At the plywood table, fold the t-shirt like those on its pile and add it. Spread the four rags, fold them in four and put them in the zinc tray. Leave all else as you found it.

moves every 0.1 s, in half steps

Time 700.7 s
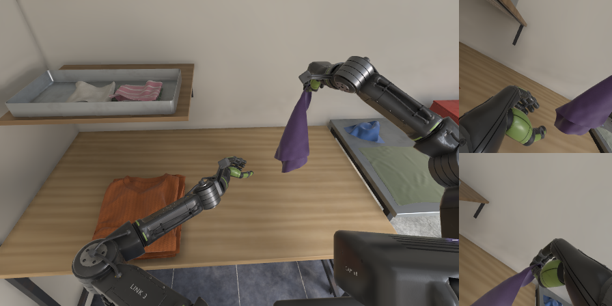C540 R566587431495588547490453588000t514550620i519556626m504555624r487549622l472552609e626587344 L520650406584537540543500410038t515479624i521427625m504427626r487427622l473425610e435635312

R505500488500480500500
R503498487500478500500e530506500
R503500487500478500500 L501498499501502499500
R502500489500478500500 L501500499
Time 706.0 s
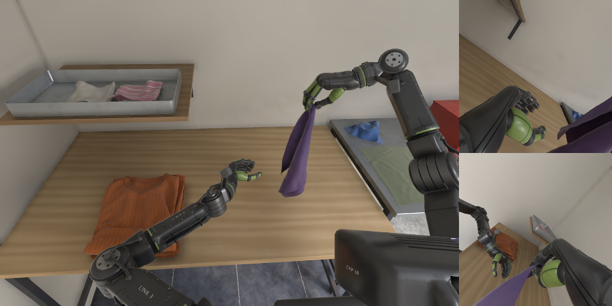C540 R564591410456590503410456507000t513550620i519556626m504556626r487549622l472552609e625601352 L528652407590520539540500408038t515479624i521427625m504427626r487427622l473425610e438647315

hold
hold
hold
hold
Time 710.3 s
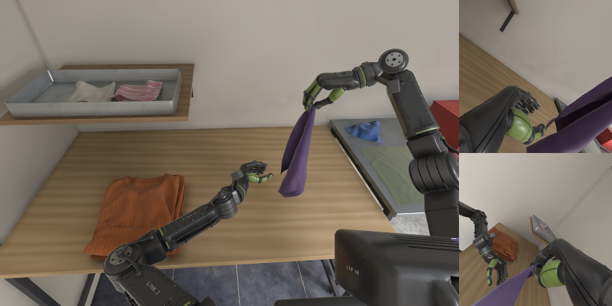C540 R564591410456590503410456507000t513550620i519556626m504556626r487549622l472552609e625601352 L539653406592517535535500406031t515476624i521430625m504429625r487429622l473427610e443652319

L533500500t500501500i500499500l500501500e520508520
L528498501t500496500i500502500m500501500e518506519
L528500501t500502500i500501500e518508519
L521498503e518508516
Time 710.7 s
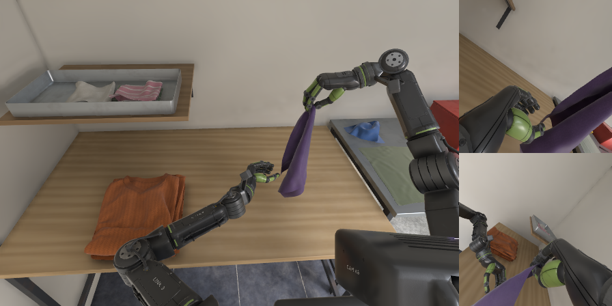C540 R564591410456590503410456507000t513550620i519556626m504556626r487549622l472552609e625601352 L545653407592517535535500406029t515474624i521431625m504430625r487430622l473428610e447654323

L516500503t500502500e512504511
L507498501
hold
hold
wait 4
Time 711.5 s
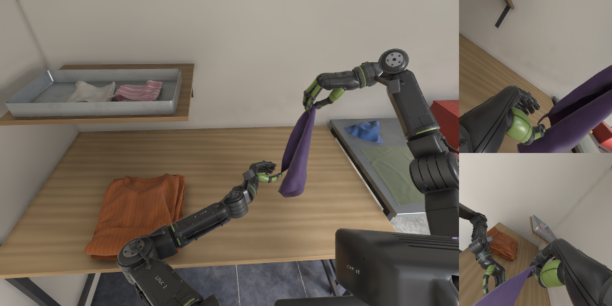C540 R564591410456590503410456507000t513550620i519556626m504556626r487549622l472552609e625601352 L546653407592517535535500406030t515476624i521431625m504431625r487430622l473428610e448654325

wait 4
L504498501
L507498504
L512498508
L513498512
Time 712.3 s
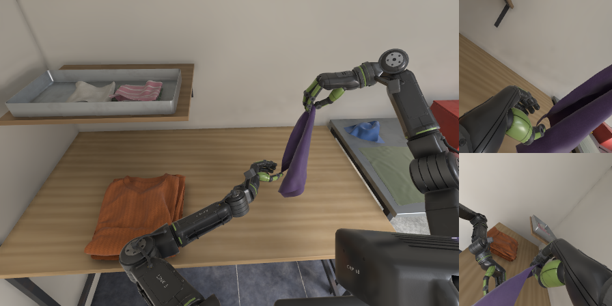C540 R564591410456590503410456507000t513550620i519556626m504556626r487549622l472552609e625601352 L547653408592517535535500406030t515476624i521431625m504431625r487430622l473428610e450654326

L513498512
L515498510
L515498510
L515496513
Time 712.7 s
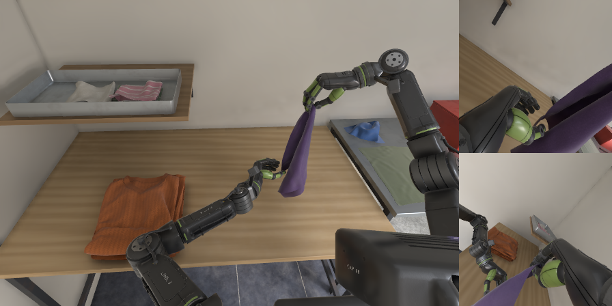C540 R564591410456590503410456507000t513550620i519556626m504556626r487549622l472552609e625601352 L550653411592517534535500406030t515476624i521431625m504431625r487430622l473428610e453655329

L513498512
L515498510
L510498509
L507496507
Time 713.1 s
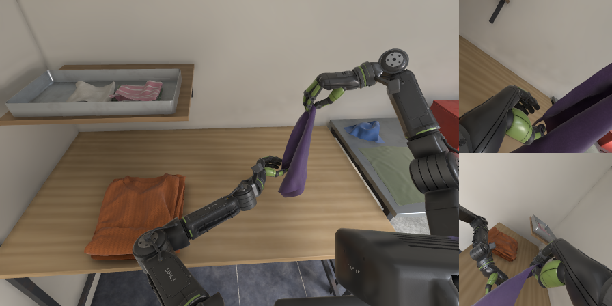C540 R564591410456590503410456507000t513550620i519556626m504556626r487549622l472552609e625601352 L553654414592517535535500406030t515476624i521431625m504431625r487430622l473428610e456655331

hold
hold
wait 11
Lt500499500r500503500l500503500
L503498497t501492499i500503500m500502500r500505500l500506500
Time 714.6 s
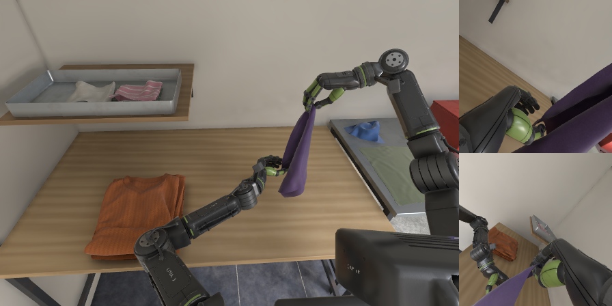C540 R564591410456590503410456507000t513550620i519556626m504556626r487549622l472552609e625601352 L554653415592517535535500406030t515475624i521431625m504431625r487430622l473428610e456655332

L504498496t500496500i500504500m500505500l500505500
L505498497t500496500i500504500r500505500l500505499
L505498497t499498500i500504500m500505500
Lt500497500i500504500m500505500r500505500l500504500
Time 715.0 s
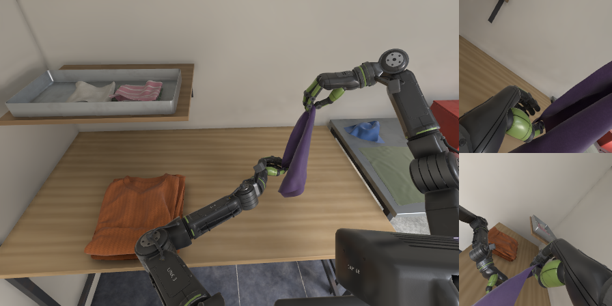C540 R564591410456590503410456507000t513550620i519556626m504556626r487549622l472552609e625601352 L554654414592517535535500406019t515470624i521435625m504436625r487437622l473435609e457655332

L504496496t500497500i500504500m500505500
Lt500497500i500504500m500505500r500505500l500504500
L501498496t500497500i500505500m500504500l500504500
L501498496t500497500i500505500m500505500r500506500l500505500
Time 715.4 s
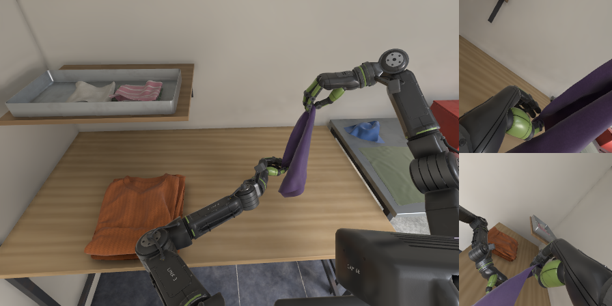C540 R564591410456590503410456507000t513550620i519556626m504556626r487549622l472552609e625601352 L555653414592517535535500406010t515466624i521441625m504442625r487442622l473440609e457656332

L501498496t500497500i500505500m500505500r500506500l500505500
L501498496t500496500i500505500m500505500r500506500l500505500
L501498496i500505500m500505500r500506500l500505500
Lt500496501i500505500m500505500r500505500l500505500
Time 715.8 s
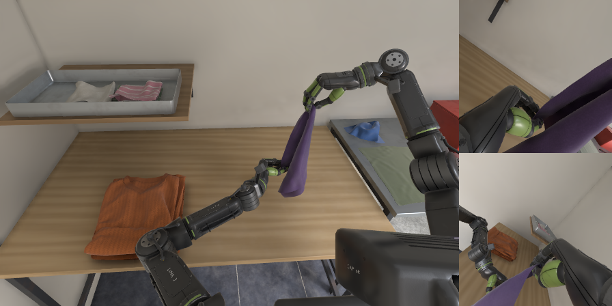C540 R564591410456590503410456507000t513550620i519556626m504556626r487549622l472552609e625601352 L555654414592517535535500406000t515462624i521447626m504448626r487449622l472446609e457656332

Lt500496500i500506499m500505500l500505500
Lt500494499i500506498
Lt500492499
Lt501484495i499509497m501505497
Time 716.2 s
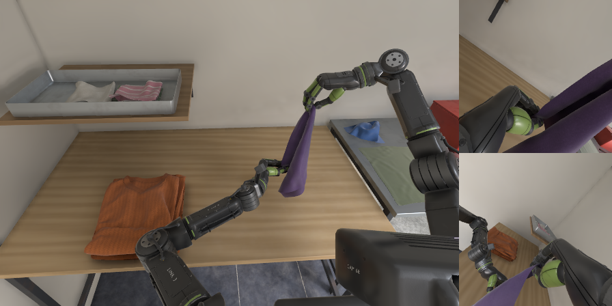C540 R564591410456590503410456507000t513550620i519556626m504556626r487549622l472552609e625601352 L555653413592517535535500406000t515463626i522449626m504451627r487453622l472451609e457656332

Lt503473489i498515494m501508495
Lt504465483i497520491m501511494
hold
hold
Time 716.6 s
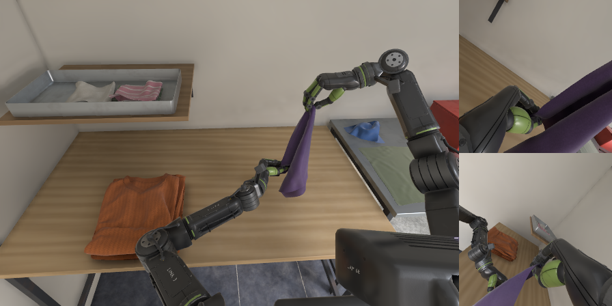C540 R564591410456590503410456507000t513550620i519556626m504556626r487549622l472552609e625601352 L555653413592517535535500406000t513460625i522449626m502452626r487453622l472451609e457656332

Li496520491
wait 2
Li496519491
L500498497
R502498494 L491496498499500501500
R507502493500502500500 L480494496498500506500e481474497
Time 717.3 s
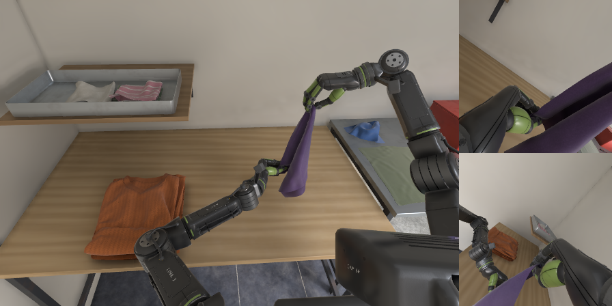C540 R565591409456590503410456507000t513550620i519556626m504556626r487549622l472552609e626601352 L554653413592518535535499406000t513459625i522450626m502452626r487453622l472451609e456655332

R511506491 L468490493496502510500t506467484e471456493
R512510489501502499500 L460488491497502513500e465446488
R512510487501502499500 L455484490495504514500e464440484
R513514485 L455482487494504516500e465434482
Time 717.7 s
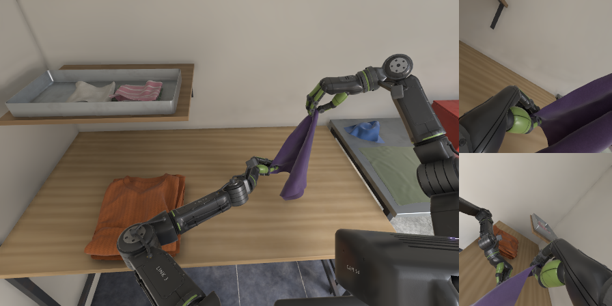C540 R567594408457590504410457509000t513550620i519556626m504556626r487549622l472552609e632605352 L545651412590528532533500406000t513459625i522449626m502451626r487453622l472451609e449645329

R515512484499502499500 L458478484494504519500e469432481
R516512482499502499500 L459478483494506519500
R514512481501502499500 L461476481494506519500
R514514481500504497500 L462476480494506519500
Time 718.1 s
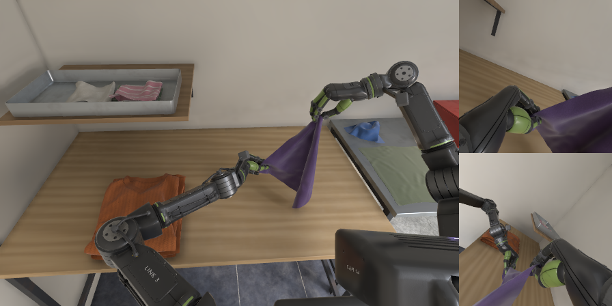C540 R570597404458591505410458510000t513550620i519556626m504556626r487549622l472552609e639609351 L536648408587542527530500405000t513459625i522449626m502451626r487453622l472451609e443631324

R513510479 L465472477494508519500
R512510481500502497500 L467472474496508520500
R513508479500502497500 L471472472496508520500
R511508478500502497500e526504489 L474472472494510519500
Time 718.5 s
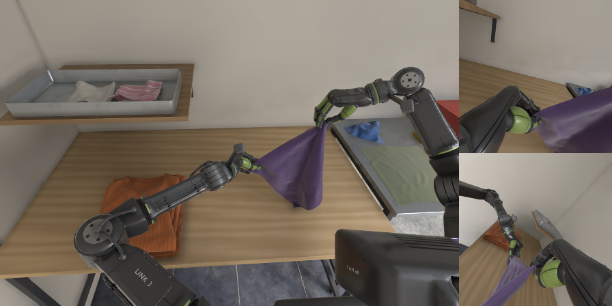C540 R573599400460592505409460512000t513550620i519556626m504556626r487549622l472552609e645612349 L529643402581555520524500403000t513459625i522449626m502451626r487453622l472451609e439619318

R513510477500502497500 L477470472494510519500e491456474
R514510475498502496500 L481468467496510520500
R514512475498500496500 L488466465496510520500
R513512474 L491464465496510520500
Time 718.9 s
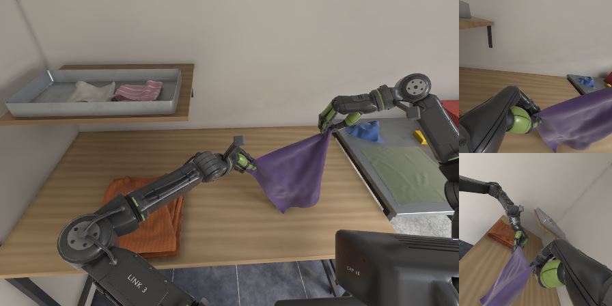C540 R575602396463593505408463513000t513550620i519556626m504556626r487549622l472552609e651613347 L524637395574567513517500401000t513459625i522449626m502451626r487453622l472451609e437612312

R514512472500500497500 L495462466496510520500
R515514474498500496500 L498462466497510519500
R515514474 L499462465497510519500
R514514475500500497500 L498462466497508519500
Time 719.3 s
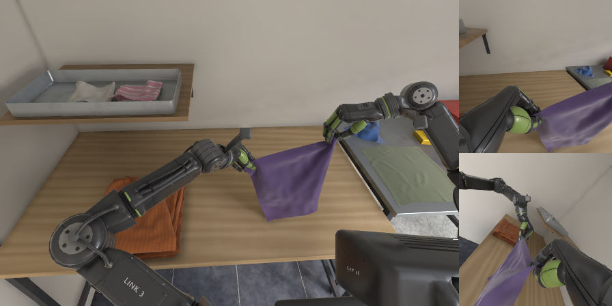C540 R578606390465594505407465514000t513550620i519556626m504556626r487549622l472552609e656616344 L523629388564577506510499401000t513459625i522449626m502451626r487453622l472451609e437607310

R513514474500500497500 L500460467498508517500
R513514474500500497500 L502460467497508516500
R513514474500500497500 L502462467497508516500
R513514474498500496500 L502462467497508516500e510470495
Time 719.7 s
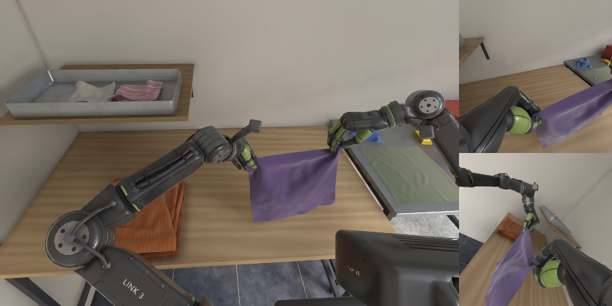C540 R581610385467594505407467514000t513550620i519556626m504556626r487549622l472552609e661618341 L523622381554584501504498400000t513459625i522449626m502451626r487453622l472451609e439602309

R514514475498500496500 L502462467497508516500e511468494
R514514475 L501460469497508516500
R511512478500498497500 L500468473498506511500
R509508484 L500476479499504510500
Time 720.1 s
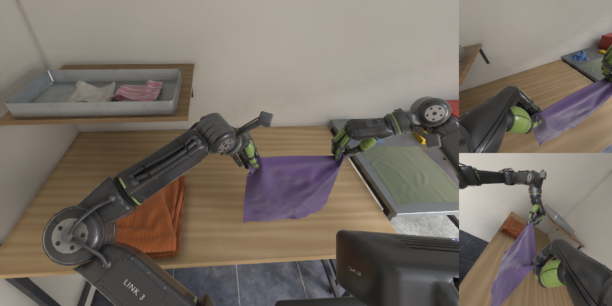C540 R583613380469595504406469513000t513550620i519556626m504557626r487549622l472552609e665620338 L523615375545589497500497400000t513459625i522449626m502451626r487453622l472451609e441596308

R505504491 L499486489
hold
L496498499
hold
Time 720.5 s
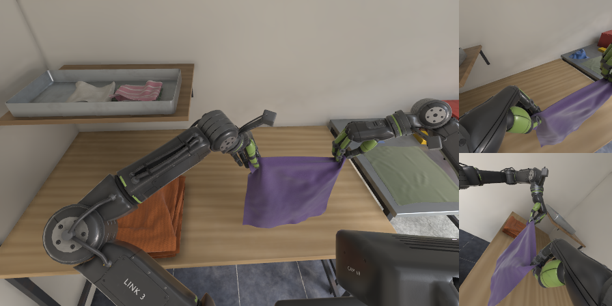C540 R584613380469595504406469513000t513550620i519556626m504557626r487549622l472552609e665621338 L523614374544590496499496400000t513459625i522449626m502451626r487453622l472451609e442595308

hold
hold
hold
hold
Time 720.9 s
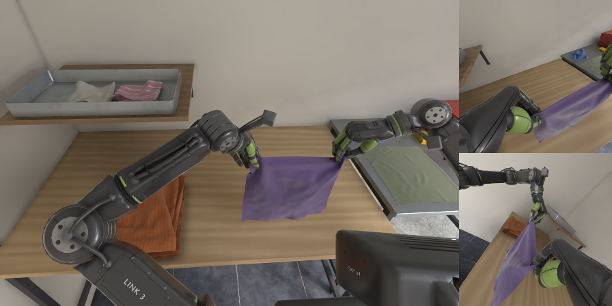C540 R584613380469595504406469513000t513550620i519556626m504557626r487549622l472552609e665621338 L523614374544590496499496400000t513459625i522449626m502451626r487453622l472451609e442595308

hold
hold
hold
hold
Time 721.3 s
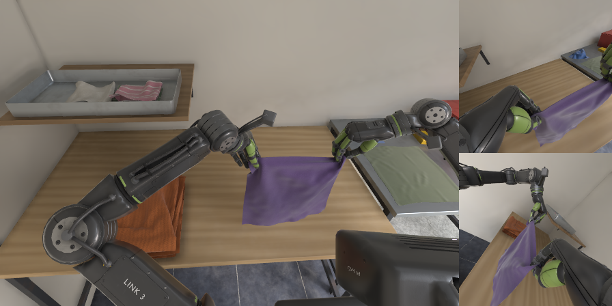C540 R583613380469595504406469513000t513550620i519556626m504557626r487549622l472552609e665621338 L523614374544590496499496400000t513459625i522449626m502451626r487453622l472451609e442595308

hold
hold
hold
hold
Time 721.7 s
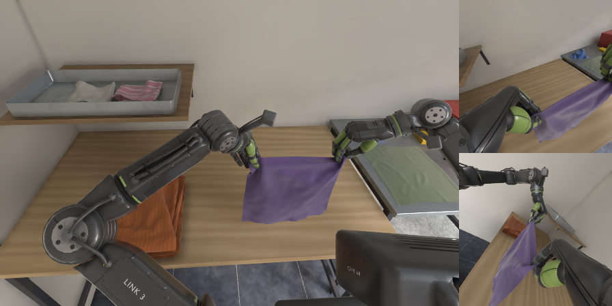C540 R583613380469595504406469513000t513550620i519556626m504557626r487549622l472552609e665621338 L523614374544590496499496400000t513459625i522449626m502451626r487453622l472451609e442595308

hold
hold
hold
hold
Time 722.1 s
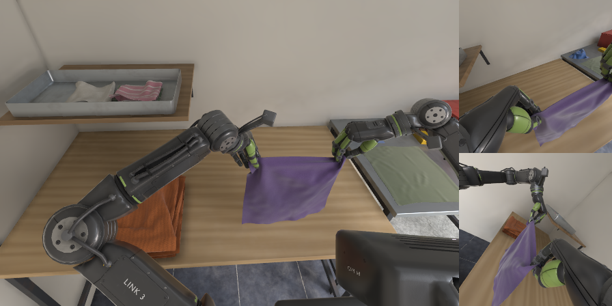C540 R583613380469595504406469513000t513550620i519556626m504557626r487549622l472552609e665621338 L523614374544590496499496400000t513459625i522449626m502451626r487453622l472451609e442595308

hold
hold
hold
hold
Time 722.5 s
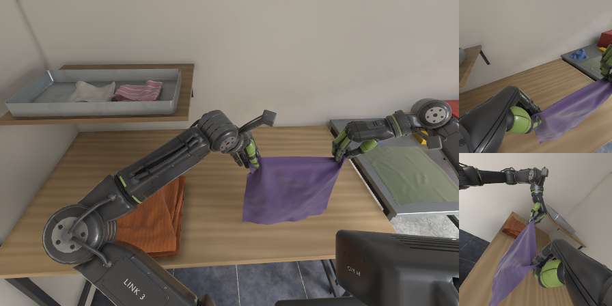C540 R583613380469595504406469513000t513550620i519556626m504557626r487549622l472552609e665621338 L523614374544590496499496400000t513459625i522449626m502451626r487453622l472451609e442595308

hold
hold
hold
hold
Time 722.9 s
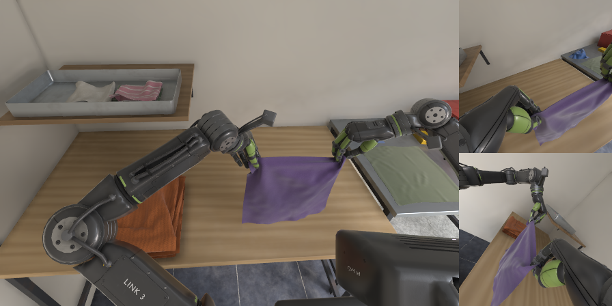C540 R583613380469595504406469513000t513550620i519556626m504557626r487549622l472552609e665621338 L523614374544590496499496400000t513459625i522449626m502451626r487453622l472451609e442595308

hold
hold
hold
hold
hold
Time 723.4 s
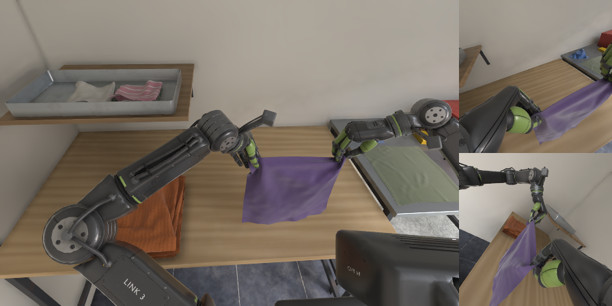C540 R583613380469595504406469513000t513550620i519556626m504557626r487549622l472552609e665621338 L523614374544590496499496400000t513459625i522449626m502451626r487453622l472451609e442595308

R502502494 L498502493
R503508487 L498508487500502500500
R504516480 L500516482499502501500
R506524478 L500524479499504501500
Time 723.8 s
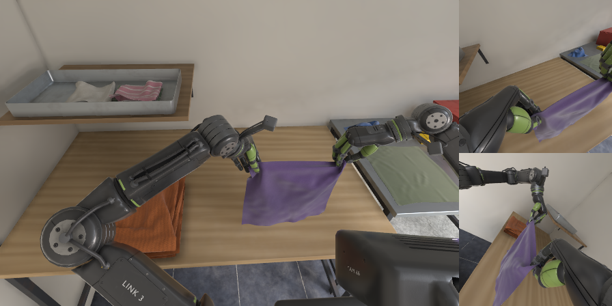C540 R584616377469595504406469513000t513550620i519556626m504557626r487549622l472552609e667622336 L523617371543590495498496400000t513459625i522449626m502451626r487453622l472451609e441596307

R504530480e523512480 L500530482497504503500
R502532489 L499534489499504504500
R502538504 L499540504499504507500
R501546520 L497546519498506509500
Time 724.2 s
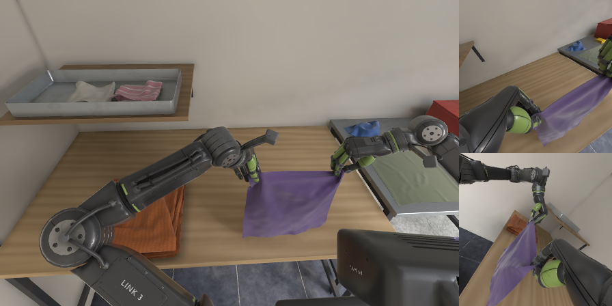C540 R584624376469595504406469513000t513550620i519556626m504557626r487549622l472552609e671625334 L523625370538592493495494400000t513459625i522449626m502451626r487453622l472451609e440597308

R500546530 L496544531498506509500
R499544537 L498544538499504510500
R500544543501502499500 L497546543499504510500
R500546545 L497546546499504510500
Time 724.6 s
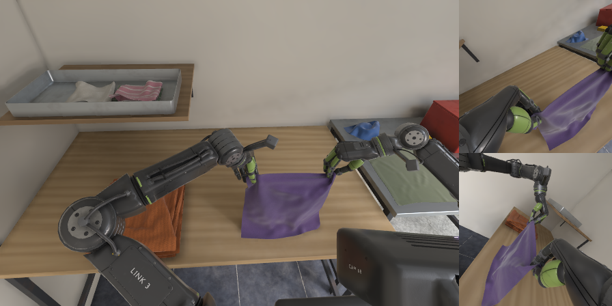C540 R583634384469595504406469514000t513550620i519556626m504557626r487549622l472552609e669630335 L523635379531594490491492401000t513459625i522449626m502451626r487453622l472451609e443599314

R499546550500502497500 L494548548499504510500e523506531
R497546551e480510520 L495548551499502510500
R497546551501502496500e477508520 L495546551498502509500
R500542551 L495544551498502509500
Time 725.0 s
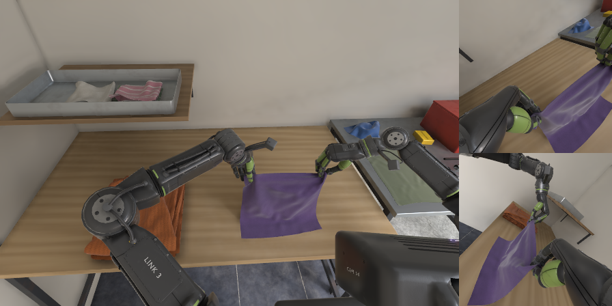C540 R582644395471596504405471515000t513550620i519556626m504557626r487549622l472552609e665633339 L523644390524596487489489401000t513458625i522449626m502451626r487453622l472451609e448601321

R500544551501502496500 L495544551499502510500
R500550551 L496550550498502509500
R499548550501502496500 L496548550499502507500
R497548548 L494550548500502508500
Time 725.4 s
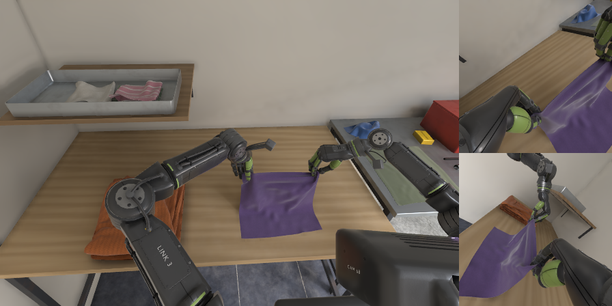C540 R582654406473596504405473516000t513550620i519556626m504557626r487549622l472552609e659637344 L522655401518597485488487402000t513458624i522449626m502451626r487453622l472451609e454604329

R498548547501502496500 L493550547499500510500
R500548548501504496500 L493548547498500509500
R500548548500504494500 L494548548499500507500e536518532
R500550548500504494500 L494552548500500508500
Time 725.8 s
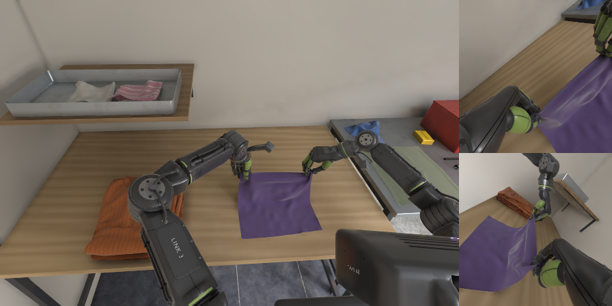C540 R581665417476597503405475517000t513550620i519556626m504557626r487549622l472552609e651640348 L522665411512598483488484402000t513457624i522449626m502451626r487453622l472451609e461608336

R500550548 L493552547499500510500
R500550545501504496500e453506520 L493552544499500510500
R499548540e454502518 L491548540498500509500
R501542535501502496500 L492544536499502507500
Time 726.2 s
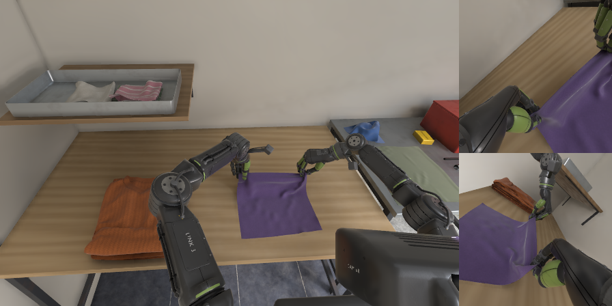C540 R580675426477597504405477519000t513550620i519556626m504557626r487549622l472552609e641641352 L521676420506598481489481402000t513457624i523449626m502451626r487453622l472451609e469613343

R502540534500502494500 L493542532500502508500
R502538531 L493540529500500508500
R502540528501502496500 L493542529499500507500
R503538527502502494500 L493542526499502507500
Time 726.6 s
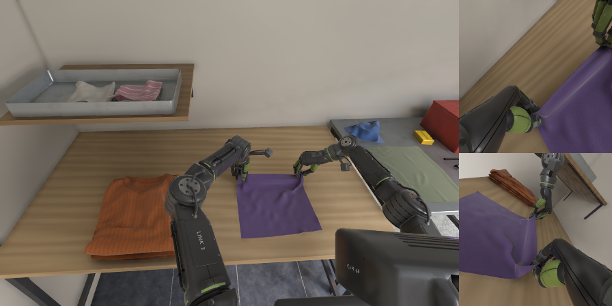C540 R580684433479598503404479520000t513550620i519556626m504557626r487549622l472552609e629642356 L521684427501598479489480403000t513457624i523449626m502451627r487453622l472451609e477620347

R502530518 L493534520499502507500
R502516507501502496500e424478507 L492524515500500506500
R504506498e452484503 L495514506
hold
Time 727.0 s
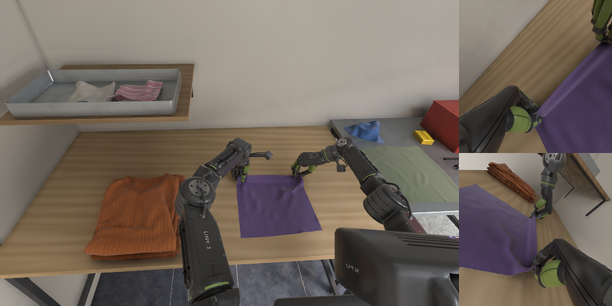C540 R580687435481598504404480521000t513550620i519556626m504557626r487549622l472552609e614638358 L521689430498598479489479403000t513457624i523449626m502451626r487453622l472451609e482624349

R505500494
L494500498
hold
Rt505517491
R505498497501502499500t504511495i501485494m500492496r500502500l500501500e523508499 L493500499t504478490i497514494m503507496r500498500l500498500
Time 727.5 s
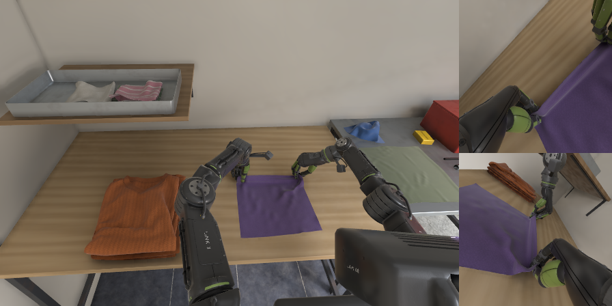C540 R580687435481598504404480521000t513550620i519556626m504557626r487549622l472552609e614638358 L521689430498598479489479403000t513457624i522449626m502451627r487453622l472451609e482624349

R507498495500504500500t503496501i501494497m500498498r500507500l500505500e544518493 L494500500t503492496i498504497m502501497r500495500l500495500
R510500495500508500500t502486504i501501499m500501499r500507500l500509500 L496500502t502507500i499494500m501491500r500487501l500490500
R508496497500510500500t502482504i500504499m501503499r500510500l499509500 L495498503501500501500t501505500i500497499m501495498r500493500l499493500
R507496495500510500500t502483504i500504500m501504500l500506500 Lt500512501i499492499m502490499r501493499l500492500
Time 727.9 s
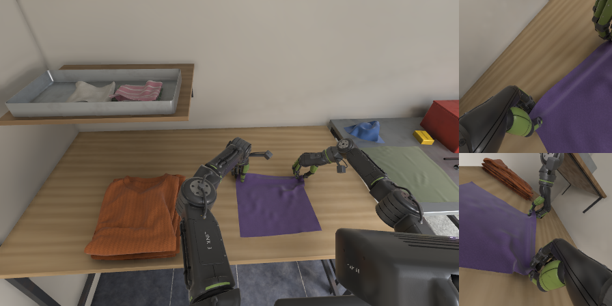C540 R581687436481598505405480526009t515536624i521559625m504559625r487559622l472561609e624642357 L520689431498598479489479403003t515461624i521444625m504444625r487443622l472442609e483624349

R504494498501508501500i500507500m500506501r500507500l500507500 L496496502501498501500t500508501i500494500m501494500r500496499l500494500
R504494498501508501500t500496500i500504500m500504500l501505500 L496496502t500508500i500493500m500494500r500493500l500493500
R503492497500510500500t500497500i500505500m500505500r500505500l500506500 L497494500t500505500i500495500m500495500r500494500l500494500
R507492498500512500500m500503500 L497492500t500504500i500495500m500495500r500495500l500494500
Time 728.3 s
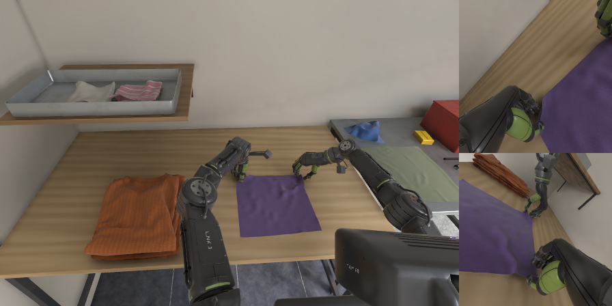C540 R582686436481598506408480532023t515528625i521566625m504566625r487565622l472568609e630643355 L519688432497598480490479403021t515471624i521436625m504435625r487435621l472433609e483624350

R507488498501510501500t500496500i500504500m500505500r500505500l500505500 L496490502503500500500t500505500i500495500m500495500r500495500l500495500
R508486500501510499500i500503500 L496486502i500496500m500496500r500495500l500496500
R508482500501512499500t500495500i500504500m500504500r500505500l500504500 L494484500503498500500t500505500i500495500m500495500r500495500l500495500
R506476500501516501500i500504500m500503500l500503500 L493480499506498500500t500504500r500496500
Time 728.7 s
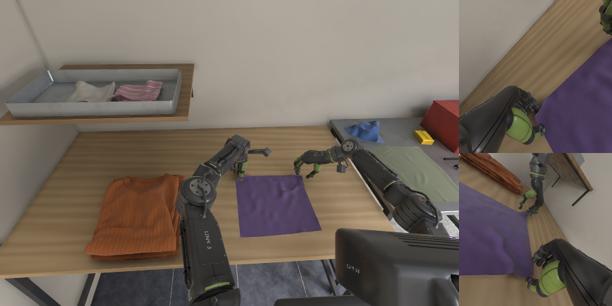C540 R584684437482598509411480540032t515524625i521570625m504570625r487571622l472573609e636643354 L518686433497598482490481402032t515476624i521430625m504429625r487429621l472427609e483623349

R505474497500518500500t500495500i500505500m500504500r500505500l500505500 L493474496507496498500t500505500i500495500m500496500r500495500l500495500
R504466490500522497500 L494464489507496498500i500497500m500497500r500497500e481472491
R502458483498528496500t500496500i500503500m500504500r500503500l500503500 L493460483508494500500t500504500i500497500m500497500r500497500l500497500
R501458477497530495500r500502500l500502500 L495460479510494501500m500498500l500498500
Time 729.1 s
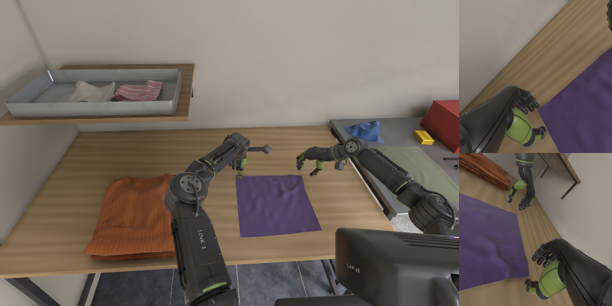C540 R585677435486598511419482556041t515519625i521575625m504575625r487575622l472577609e645640351 L517678431499599488494488401041t515481624i521425625m504425625r487425622l472423609e478617347

R499466475497530495500t500498500i500502500m500502500r500502500l500502500 L497466476508494500500t500503500i500498500m500498500r500498500l500498500
R499476475496530496500m500501500 L497476476508494500500
R499484475496530496500t500498500m500501500r500501500l500501500 L499486475508494500500i500498500m500498500r500498500l500498500
R498490472496532496500i500501500r500501500 L500492470507496498500i500499500m500499500r500499500l500499500
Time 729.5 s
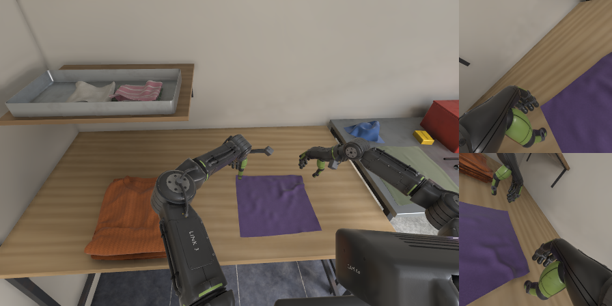C540 R585673430492599510433487573044t515517625i521576625m504576625r487577622l472579610e652634348 L517674426499600494498494400045t514483624i521423625m504423625r487423622l472421609e471612343

R495496469497532497500i500501500m500501500r500501500l500501500e518472492 L502496464506496500500t501501500i500499500m500499500r500499500l500499500
R494498465496530499500e512478492 L503498460506496500500e481478483
R492498464496530499500t500499500i500501500m500501500r500501500l500501500e508484494 L502498456506496500500i500499500m500499500r500499500l500499500e479482484
R492498464496530499500 L503496454506496500500t500501500e478484483
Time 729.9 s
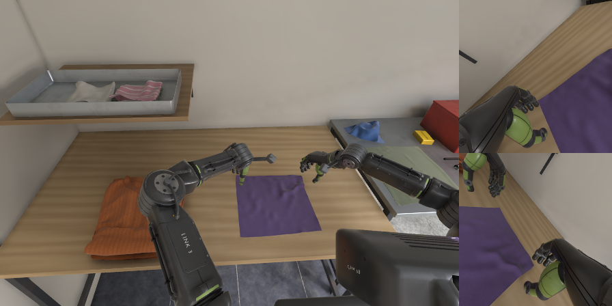C540 R584673422495599509452490587047t515516625i521577625m504577625r487578622l472580610e655630346 L517674418500600499501499400046t515484624i521422625m504422625r487422621l472420609e466608339

R491502462496530499500 L503500452506496500500
R491500462496532499500 L503498452506496500500
R489500461497532497500 L504498450504496501500
R489500461497530497500 L504500450504496501500
